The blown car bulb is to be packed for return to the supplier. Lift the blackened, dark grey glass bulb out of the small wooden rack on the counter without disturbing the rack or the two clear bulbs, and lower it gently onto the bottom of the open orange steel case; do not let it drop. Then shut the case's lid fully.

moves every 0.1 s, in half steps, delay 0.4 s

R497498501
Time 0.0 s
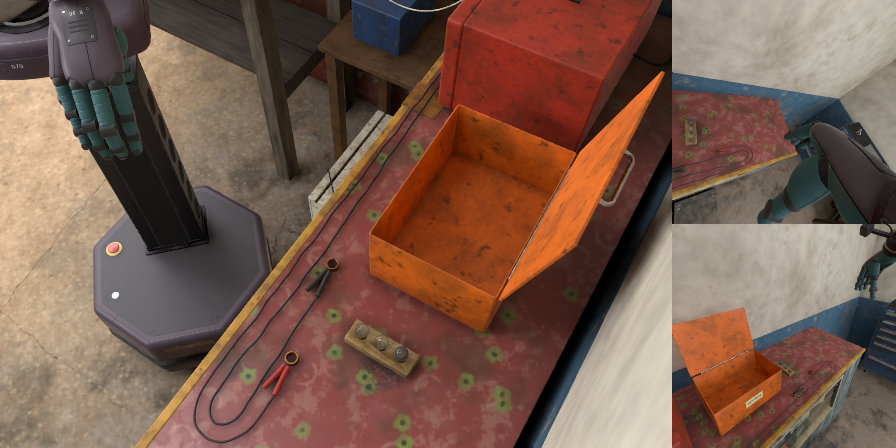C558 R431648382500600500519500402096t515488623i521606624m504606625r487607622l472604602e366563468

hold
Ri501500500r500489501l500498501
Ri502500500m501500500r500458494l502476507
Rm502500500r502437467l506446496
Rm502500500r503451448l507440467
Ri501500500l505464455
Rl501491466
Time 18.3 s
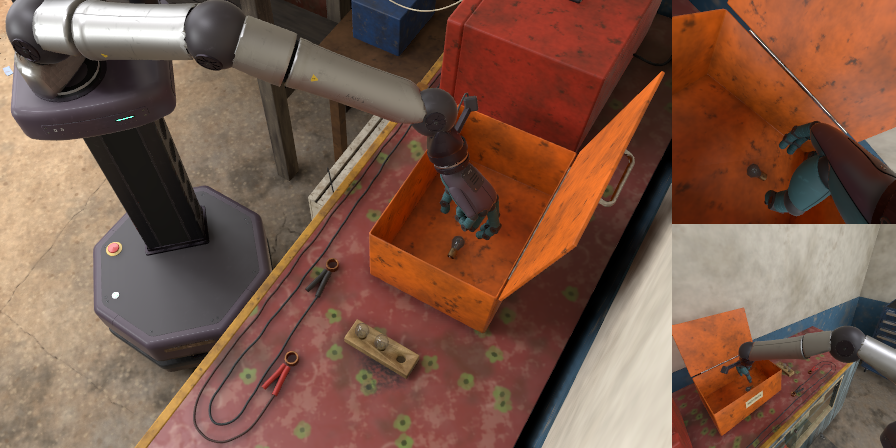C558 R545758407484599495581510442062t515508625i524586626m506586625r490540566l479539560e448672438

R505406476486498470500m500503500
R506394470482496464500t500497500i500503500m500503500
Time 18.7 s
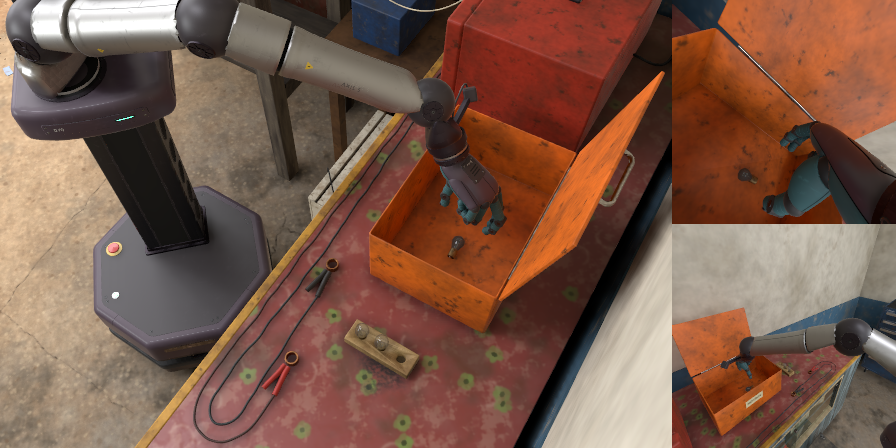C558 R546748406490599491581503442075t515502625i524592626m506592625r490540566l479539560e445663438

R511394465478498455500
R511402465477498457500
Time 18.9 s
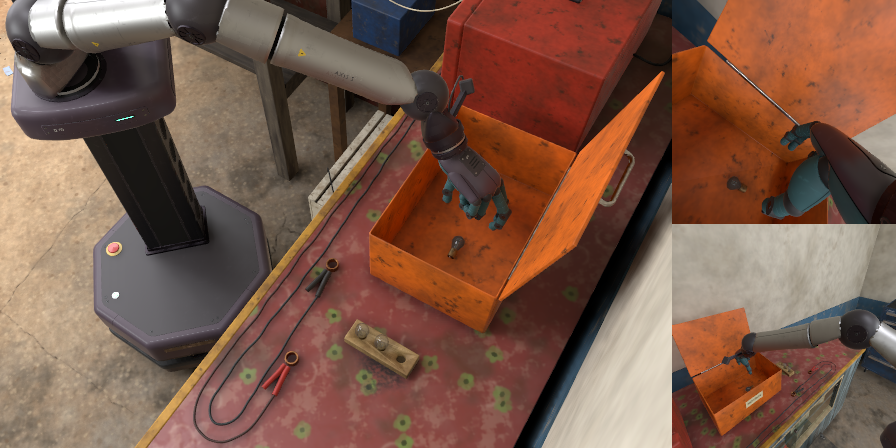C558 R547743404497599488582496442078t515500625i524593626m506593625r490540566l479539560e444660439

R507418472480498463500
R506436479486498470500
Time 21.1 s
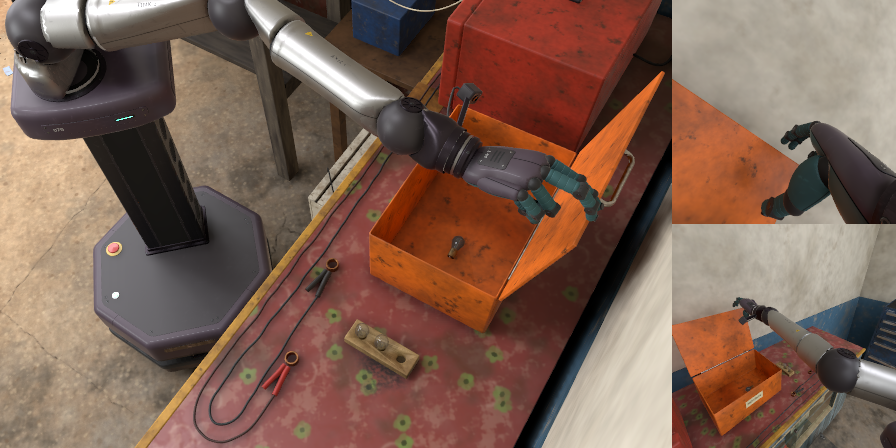C558 R566691367563567460556425463081t515499625i524595626m506595625r490540566l479539560e453677459

hold
hold
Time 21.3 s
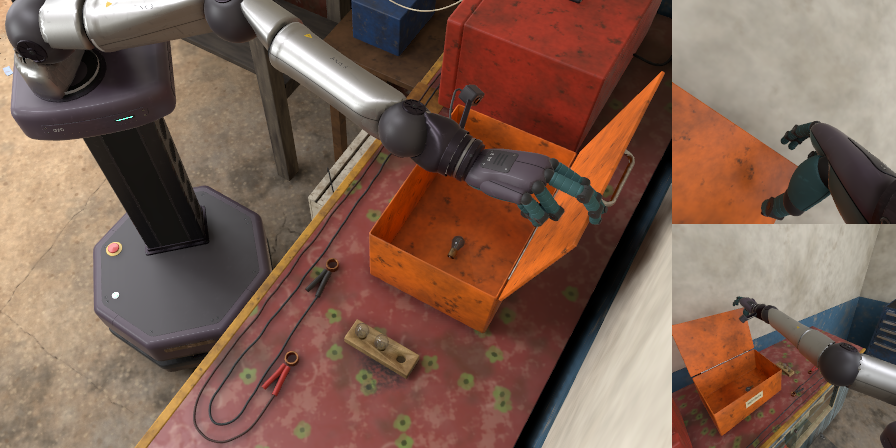C558 R566690366563567460556426463081t515499625i524595626m506595625r490540566l479539560e453675456

hold
R495498502
hold
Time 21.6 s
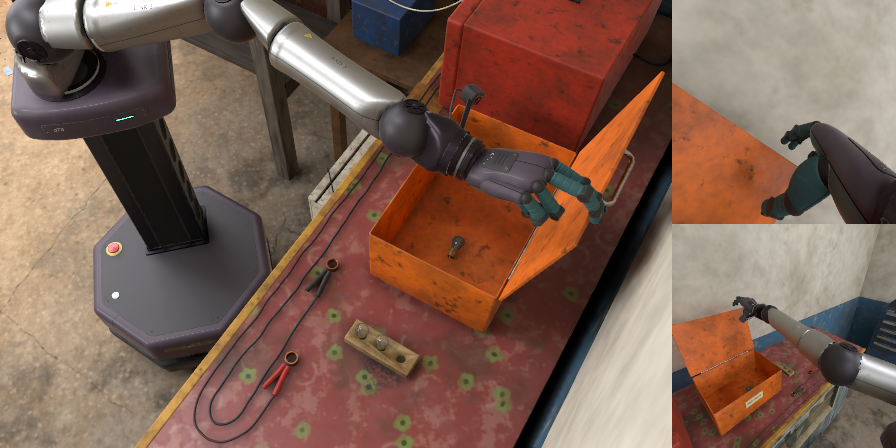C558 R566690366563567460556426463081t515499625i524595626m506595625r490540566l479539560e453675455

R495498502
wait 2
R510510494499500502500
R520522488
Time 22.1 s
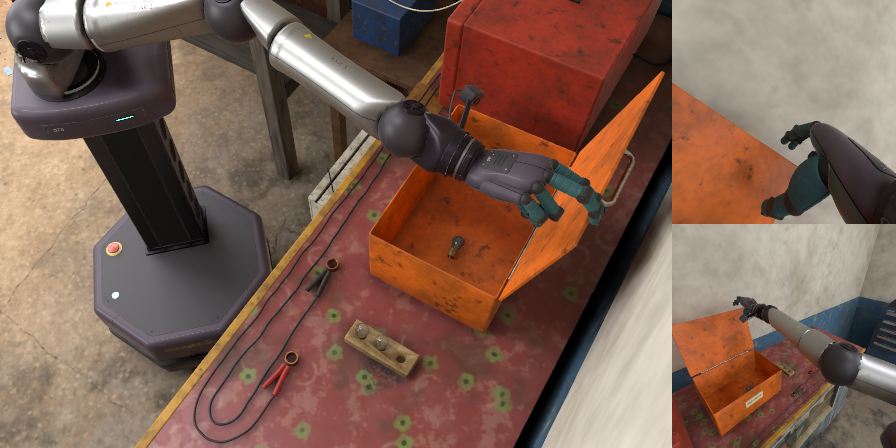C558 R566690365563567460556426463081t515499625i524595626m506595625r490540566l479539560e453675455

R521536486497502501500
R511544492i500501500
R492540507497500501500t500505501i499498500m500497500r500500499l500500499
R475528519t500502500m500498500r499500500l500499500
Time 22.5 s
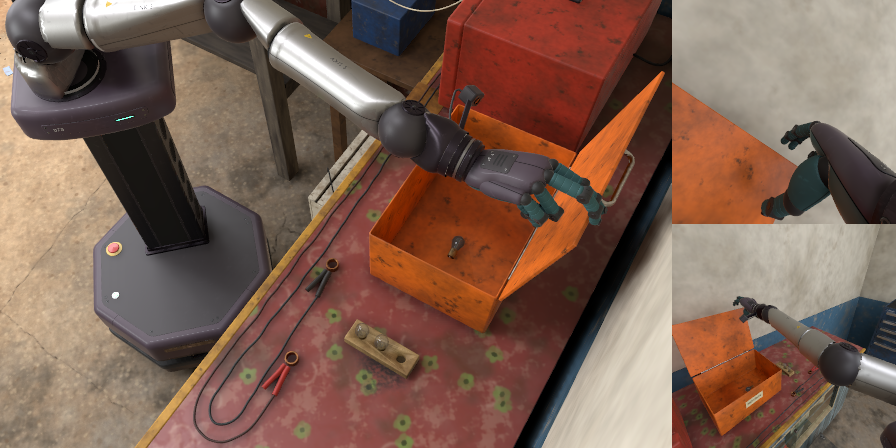C558 R567691365563567460556426463081t515499625i524595626m506595625r490540566l479539560e452675452

R460508527t500503500i500499500l500500499
R453494532t500506501i500497501m500497500r500501498l500501498
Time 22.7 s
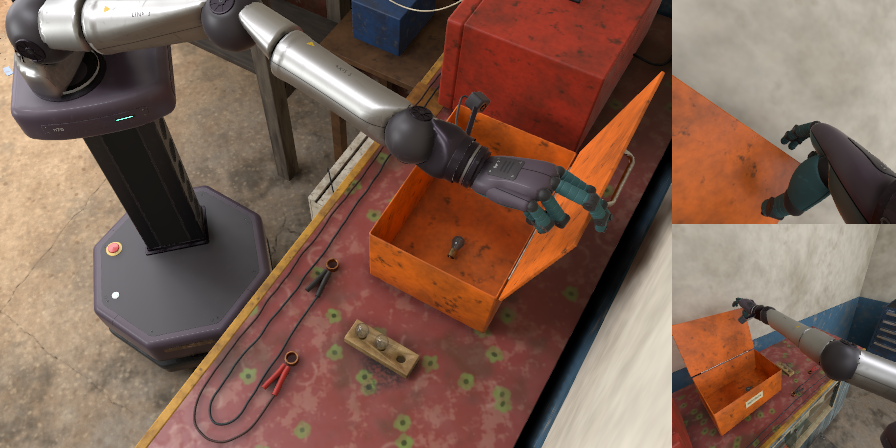C558 R568693364562567460556426463081t515499625i524595626m506595625r490540566l479539560e452676450

R444488537t500509501i500493502m500496500r500500497l501500497
R439486541t500504500i500493501m500498500r500500497l501501497
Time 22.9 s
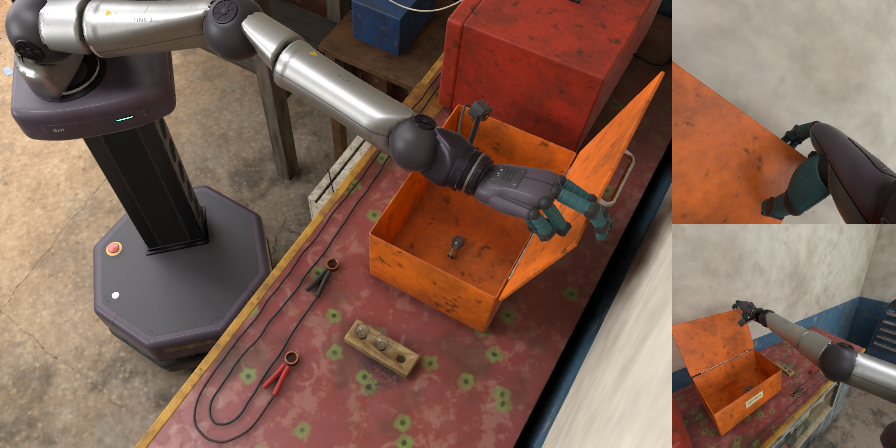C558 R569698364562567459556426464077t515501625i524594626m506593625r490540565l479539559e453681452

R431488544502500501500t500504500i500492501m500498500r500500497e500498589
R427490548503500504500t500499500i500495501m500501500r500500497l500500498e494490591
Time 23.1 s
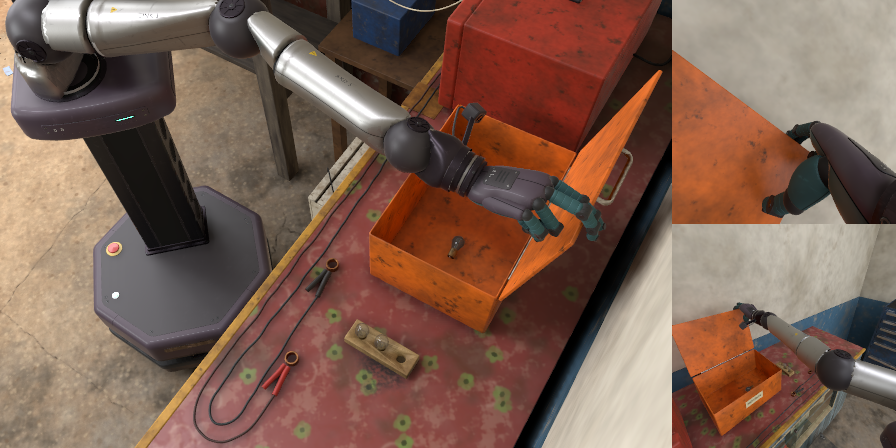C558 R567698365562567459557426464078t515502625i523597625m506593625r490540566l479539559e454682455

R420494552504500506500t500502500i500495501m500499500r500500497l500500498e491482589
R417498554506500510500t500498500i500498500m500501500r500501497l500500498e485468587
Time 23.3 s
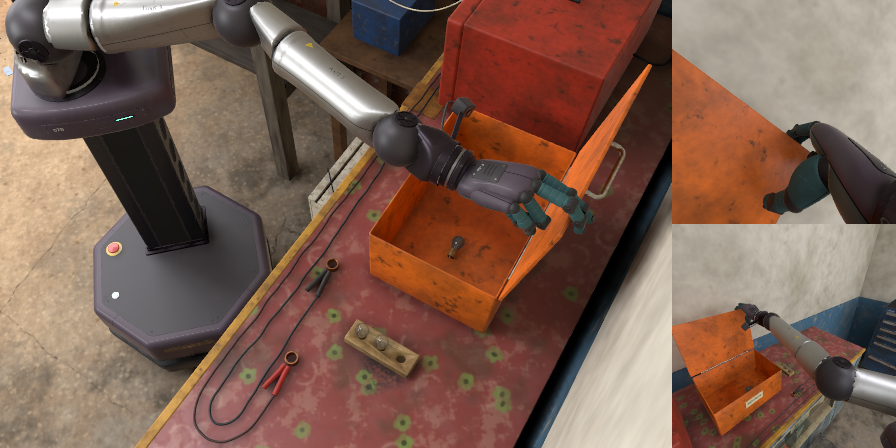C558 R563697367562567459556426464072t515507626i524598625m506590625r490540564l479540557e454682462

R414502555509500513500t500504500i500496500m500497500r500501497l500501498e481458582
R414510555510500516500t500501500l500501498
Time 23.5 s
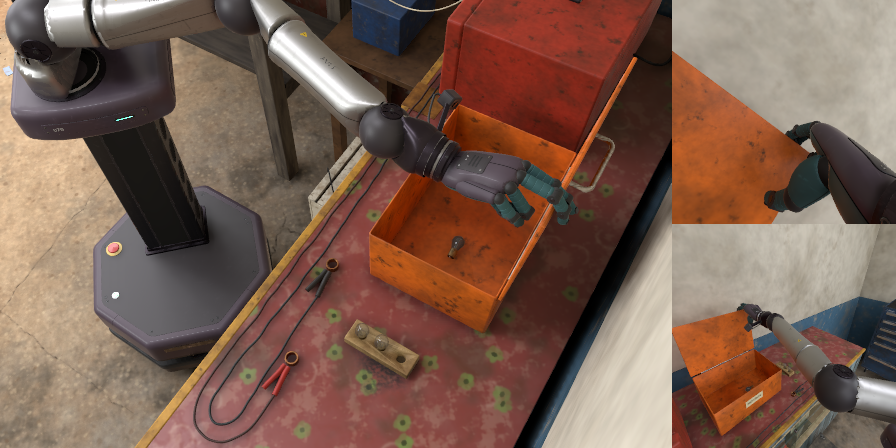C558 R558696371562567459556426464068t515509625i523595625m506589625r490540562l479540556e455682469

R414520555512500517500t500503499i500493500m500495500r500500508l500499507
R413530557510500516500t500504499i500492499m500490500
